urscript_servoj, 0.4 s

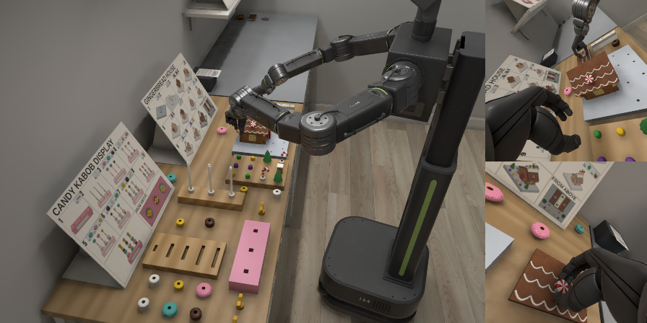R joints 66 22 -87 66 39 -53 61, 659 -106 23, 0 0 -100, 100 -2 0, 19, tips 13 24 104, 20 55 105, 6 55 105, -9 34 56, -18 33 50. L joints 74 62 -79 91 98 -53 -27, 559 273 160, 0 0 -100, -64 77 0, 30, tips 12 -18 104, 20 -60 105, 5 -60 105, -8 -34 56, -18 -33 50. Torso joints 737. Base. Camera 37 1373 969, 33 -71 -62, -91 -41 -1
servoj([1.1566, 0.3846, -1.5115, 1.1500, 0.6755, -0.9280, 1.0717]) # right
rq_move(196) # right
set_thumb([0.013, 0.024, 0.104]) # right
set_index([0.020, 0.055, 0.105]) # right
set_middle([0.006, 0.055, 0.105]) # right
set_ring([-0.009, 0.034, 0.056]) # right
set_little([-0.018, 0.033, 0.050]) # right
servoj([1.2941, 1.0870, -1.3770, 1.5950, 1.7178, -0.9250, -0.4723]) # left
rq_move(160) # left
set_thumb([0.012, -0.018, 0.104]) # left
set_index([0.020, -0.060, 0.105]) # left
set_middle([0.005, -0.060, 0.105]) # left
set_ring([-0.008, -0.034, 0.056]) # left
set_little([-0.018, -0.033, 0.050]) # left
set_torso([0.737])
set_base([0.000, 0.000, 0.0000])

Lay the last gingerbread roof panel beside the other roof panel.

servoj([1.1623, 0.3869, -1.5094, 1.1584, 0.6787, -0.9367, 1.0711]) # right
rq_move(254) # right
set_thumb([0.014, 0.041, 0.099]) # right
set_index([0.019, 0.047, 0.103]) # right
set_middle([0.005, 0.048, 0.102]) # right
set_ring([-0.008, 0.034, 0.052]) # right
set_little([-0.017, 0.033, 0.048]) # right
set_index([0.020, -0.061, 0.105]) # left
set_base([0.000, 0.000, -0.0002])
